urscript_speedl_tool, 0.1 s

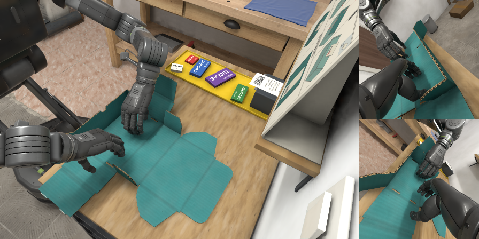R -168 571 322, 17 98 -3, 60 -8 79, 57, tips 15 9 124, 21 82 125, 4 81 125, -12 82 122, -27 82 110. L -91 593 466, 15 98 -11, 55 1 83, 46, tips 15 -16 124, 21 -76 125, 4 -78 125, -13 -78 122, -27 -79 109. Base. Camera 611, 5 77 63, 100 -7 0

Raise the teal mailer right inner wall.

speedl(in_tool([-0.009, -0.219, -0.071, -0.47, 0.10, 0.53]), a=5) # right
rq_move(147) # right
set_thumb([0.001, 0.056, -0.005]) # right
set_index([-0.001, -0.040, 0.000]) # right
set_middle([0.000, 0.018, 0.001]) # right
set_ring([0.000, 0.014, 0.000]) # right
set_little([-0.007, -0.051, -0.004]) # right
speedl(in_tool([-0.001, -0.009, 0.001, 0.00, 0.00, 0.00]), a=5) # left
rq_move(134) # left
set_thumb([0.000, 0.000, 0.000]) # left
set_index([0.000, 0.000, 0.000]) # left
set_middle([0.000, 0.000, 0.000]) # left
set_ring([0.000, 0.000, 0.000]) # left
set_little([0.000, 0.000, 0.000]) # left
set_base([0.000, 0.000, 0.00])
